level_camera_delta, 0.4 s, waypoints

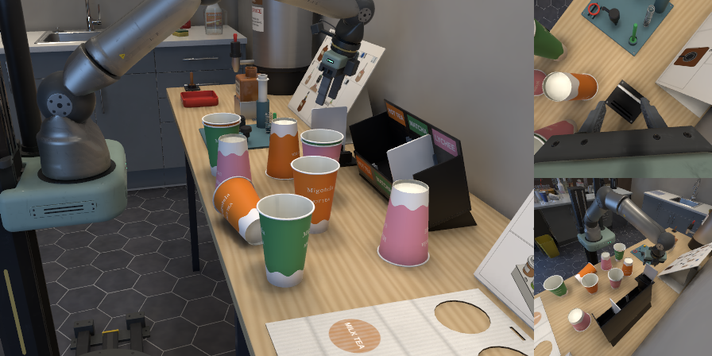R 150 331 1302, -26 95 17, 54 -1 84, 59. Camera 502, 0 39 92, 100 0 0

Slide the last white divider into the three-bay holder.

R493502509488452467480
